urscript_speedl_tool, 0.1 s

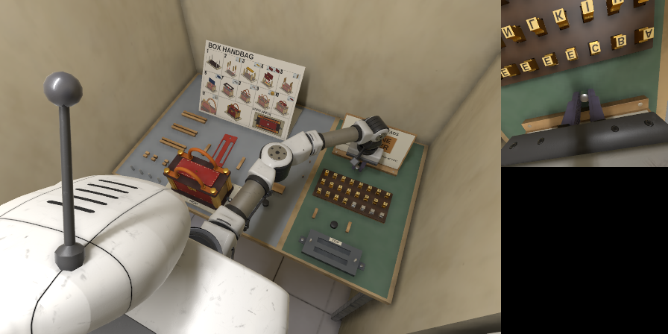R 362 988 630, 0 100 0, -89 0 46, 15. Base. Camera 1007, -4 84 54, 100 4 0

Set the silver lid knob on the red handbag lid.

speedl(in_tool([0.033, 0.038, -0.134, -0.01, 0.01, -0.17]), a=5)
rq_move(255)
set_base([0.000, 0.000, 0.00])
